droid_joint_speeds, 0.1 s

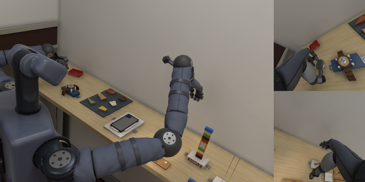R joints 104 26 -66 67 66 -95 36, 666 -171 285, 0 0 -100, 100 0 0, 96, tips 15 -12 123, 21 106 124, 4 106 125, -13 107 122, -28 104 102. L joints 88 99 -80 107 70 -67 40, 444 567 74, 0 0 -100, -88 -47 0, 21, tips 17 -22 107, 17 -71 108, 6 -45 63, -10 -43 56, -22 -42 51. Torso joints 575. Camera -199 -741 855, 61 62 -49, 76 -62 16

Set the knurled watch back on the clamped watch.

[0.00, 0.00, 0.00, 0.00, 0.00, 0.00, 0.00, 0.00, 0.000, 0.000, 0.000, 0.000, 0.000, 0.000, 0.000, 0.000, 0.000, 0.000, 0.000, 0.000, 0.000, 0.000, 0.000, -0.07, -0.39, 0.10, 0.39, -0.44, -0.62, 1.12, 0.94, 0.000, 0.000, 0.000, 0.010, 0.010, 0.000, 0.000, 0.000, 0.000, 0.000, 0.000, 0.000, 0.000, 0.000, 0.000, 0.000]
